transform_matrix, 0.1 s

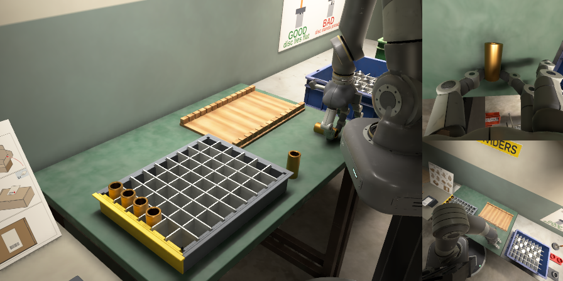R 107 -337 880, -6 -8 -100, -62 -78 10, 29, tips 0 -28 176, 30 104 173, 0 24 178, -30 108 169. Base. Camera 433 822 1501, 5 -86 -51, -100 -7 2
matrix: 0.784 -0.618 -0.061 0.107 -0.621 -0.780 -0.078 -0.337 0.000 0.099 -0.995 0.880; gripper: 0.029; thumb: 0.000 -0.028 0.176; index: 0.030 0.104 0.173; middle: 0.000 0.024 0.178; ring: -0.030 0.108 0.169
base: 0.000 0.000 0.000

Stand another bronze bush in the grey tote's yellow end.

matrix: 0.784 -0.617 -0.061 0.111 -0.620 -0.780 -0.079 -0.340 0.001 0.100 -0.995 0.892; gripper: 0.014; thumb: 0.000 -0.019 0.173; index: 0.030 0.109 0.169; middle: 0.000 0.009 0.173; ring: -0.030 0.100 0.174
